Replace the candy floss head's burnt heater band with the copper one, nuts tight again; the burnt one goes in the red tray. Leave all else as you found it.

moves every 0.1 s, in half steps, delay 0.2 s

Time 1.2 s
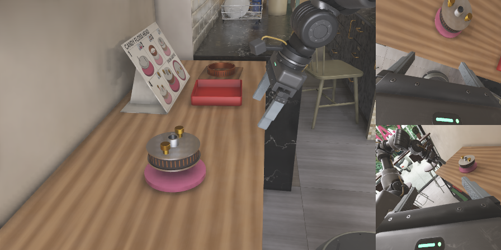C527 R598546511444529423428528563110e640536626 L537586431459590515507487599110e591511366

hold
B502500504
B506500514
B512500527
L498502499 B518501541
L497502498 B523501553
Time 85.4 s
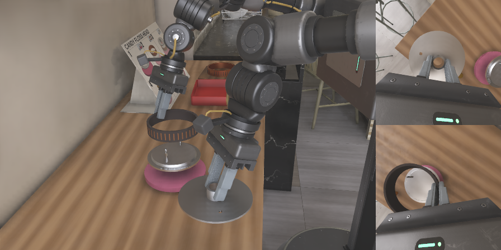C527 R477602472469593479443500582006e531527542 L508607386467594489466500594031e576524358

R542520620501510498500
R542520617501510498500
R542522617501510498500
R542522620499510497500
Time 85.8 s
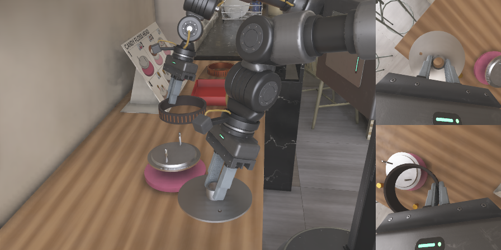C527 R485604497468593482450500586006e531526567 L508607386467594488466500594031e576524358

R542522620499510497500
R541522621500512500500e532508609
R540520619500512500500e539508606
R541518614501510498500e543514604
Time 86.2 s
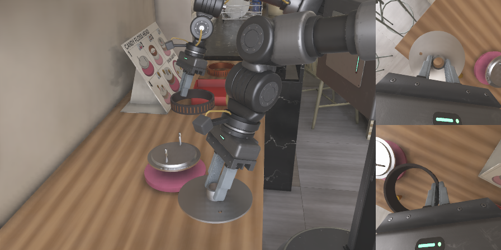C527 R493609521467593484456500590006e535528590 L508607386467594488466500594031e576524358

R541520614501510498500e550518603
R540520616500510500500e558522602
R540520619498510499500e568524601
R540518616498510499500
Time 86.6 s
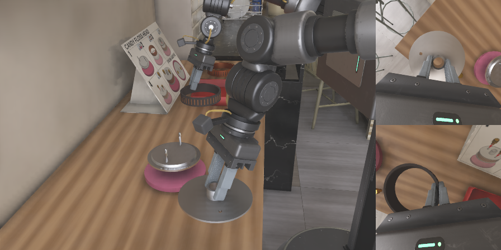C527 R502614548465593487464499593006e545531612 L508607386467594488466500594031e576524358

R540520616500510500500
R540518616500512500500
R539518617500512500500
R540518616500510500500
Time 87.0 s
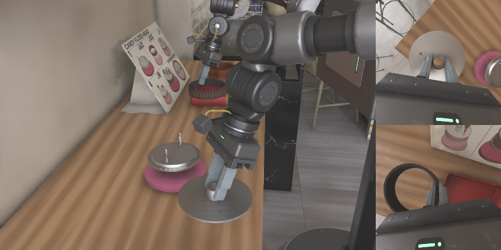C527 R509617570465593489470500595006e562538632 L508607386467594488466500594031e576524358

R542520617500510500500e604540564
R539520613500510500500
R533514593499508502500
R526512571500508500500
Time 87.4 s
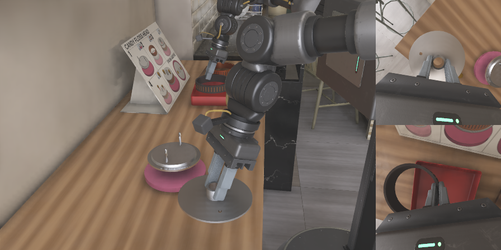C527 R516621594464593491477500597006e583547646 L508607386467594488466500594031e576524358

R513506539
hold
hold
hold
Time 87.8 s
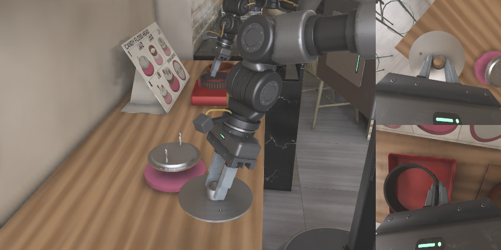C527 R521624606464593493481500598006e592552650 L508607386467594488466500594031e576524358

hold
R504520493499500502500
R508542488
R508550488
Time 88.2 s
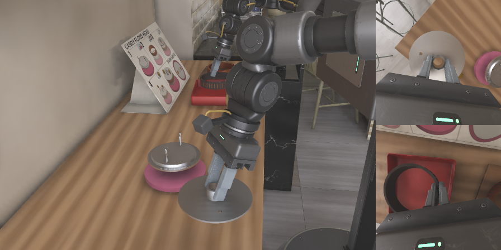C527 R521624606463593493481500598006e591552650 L508607386467594488466500594031e576524358

R504544493
R501534498
R502526501500500500515
R502514501500500500514
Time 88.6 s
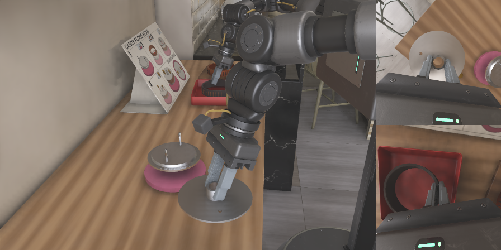C527 R522634604463593493481500598006e590554649 L508607386467594488466500594031e576524358

hold
hold
hold
R500500500
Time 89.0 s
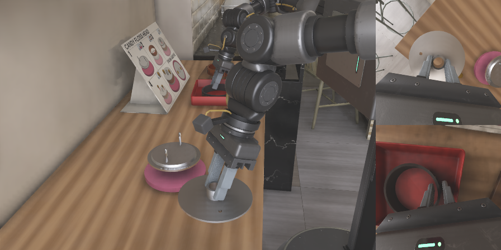C527 R522636604463593493481500598020e590555649 L508607386467594488466500594031e576524358

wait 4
R500472500
R501444503
R504422519499506502500
R511422543500510500507
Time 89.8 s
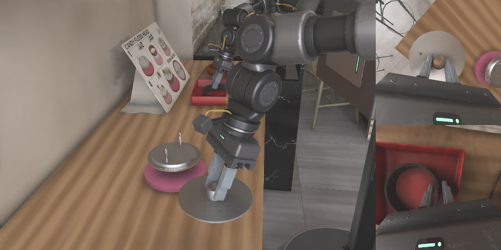C527 R521633604463593493481500598020e591554650 L508607386467594488466500594031e576524358

R518446576500512500500
R522478602500512500500
R526498619500512500500
R527504622500512500500
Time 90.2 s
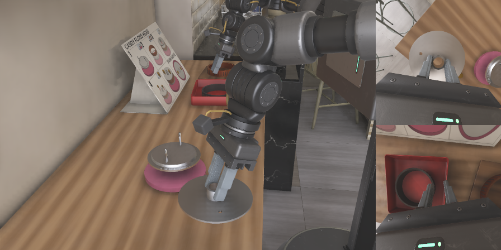C527 R524620615462592495488500599027e602556652 L508607386467594489466500594031e576524358

R527506622500512500500
R526506619502512501500
R527506617502512501500
R526506619502512501500
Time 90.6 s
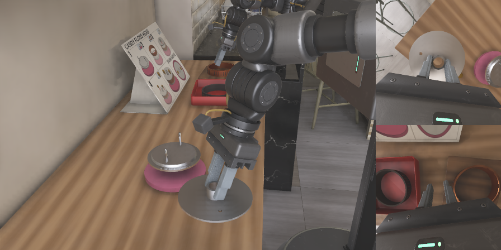C527 R529620640462592497496501600027e615562654 L508607386467594488466500594031e576524358

R527506622502512501500e523492501 Le500500500
R524506615502512501500
R521504597503510499500
R516502572503508499500
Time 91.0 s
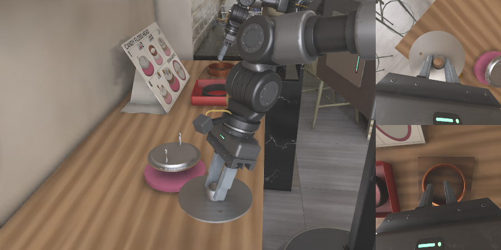C527 R534621665461592501504501600027e620562654 L508607386467594488466500594031e576524358

R507502540
hold
R499498502502500501500
hold
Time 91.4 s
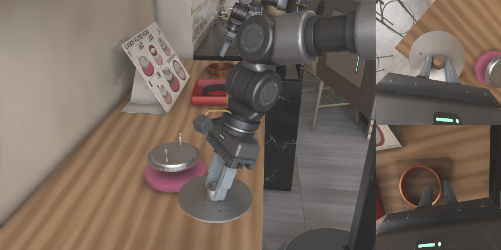C527 R537622677461592503509501600027e620562654 L508607386467594488466500594031e576524358

hold
R496530500
R493560500
R496566500
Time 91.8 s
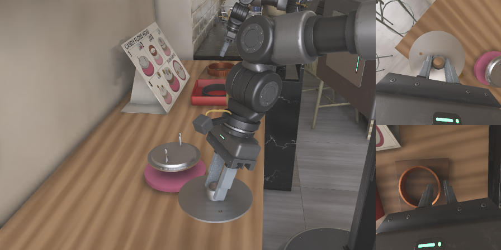C527 R537622677461592503509500600027e620562654 L508607386467594488466500594031e576524358

R500552500
R503530499
hold
hold
